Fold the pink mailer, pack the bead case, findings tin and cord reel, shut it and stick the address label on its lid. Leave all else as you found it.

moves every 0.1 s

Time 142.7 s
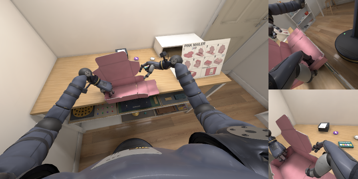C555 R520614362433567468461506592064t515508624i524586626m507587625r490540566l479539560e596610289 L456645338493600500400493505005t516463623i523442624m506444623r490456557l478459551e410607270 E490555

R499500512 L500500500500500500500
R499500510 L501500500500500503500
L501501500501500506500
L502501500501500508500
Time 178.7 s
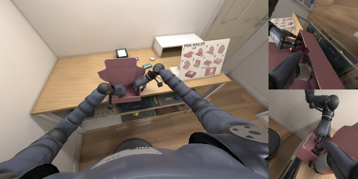C555 R514641345491600499402491481011t516532624i524559625m506557623r490542557l479541552e592607295 L477648341473588538405483472005t515464625i524443625m506443626r490460566l479461560e415616261 E490555

R501504502i500497501m501500503r500498509
Ri499495500m500496501
Rt500499500i500494500m500495500
Ri500498500m500494500
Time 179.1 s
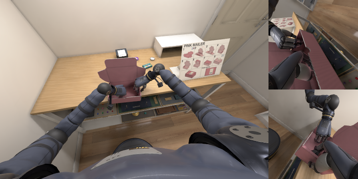C555 R515642345491600499402491481010t515530624i524556626m507556626r490540566l479538560e592608295 L477648341473588538405483472006t515464625i524443625m506443626r490460566l479461560e415616262 E490555

R500505502t501506498i499496498m500498498l500501499
R501514502t502519494i497491495m499493495r500500498l500501498
R502523502t503531488i496485493m498488492r500500497l501500497
R503523501t505538481i496482491m498484490r500501498l501500497
